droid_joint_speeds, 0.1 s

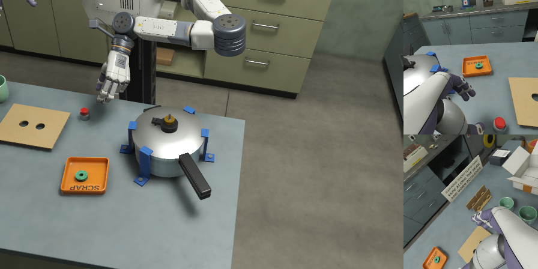R joints 108 57 -66 131 -105 99 -26, 483 -177 1155, 57 59 -58, 49 -80 -33, 96, tips 15 -12 123, 21 106 124, 4 106 125, -13 107 122, -28 104 102. L joints 94 35 -101 135 37 -88 140, 475 42 909, 26 -42 -87, -90 -44 -6, 48, tips 16 -15 124, 23 -78 125, 6 -78 125, -9 -40 66, -21 -39 59. Torso joints 599. Camera 1412 413 1777, -69 -3 -72, -14 99 9

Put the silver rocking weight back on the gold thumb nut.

[-0.01, 0.00, -0.01, 0.01, -0.01, 0.00, 0.01, 0.00, 0.000, 0.000, 0.000, 0.000, 0.000, 0.000, 0.000, 0.000, 0.000, 0.000, 0.000, 0.000, 0.000, 0.000, 0.000, -0.26, -0.52, -0.13, -0.15, -0.14, -0.52, 0.92, 0.50, 0.000, 0.000, 0.000, 0.000, 0.000, 0.000, 0.000, 0.000, 0.000, 0.000, 0.000, 0.000, 0.000, 0.000, 0.000, 0.004]
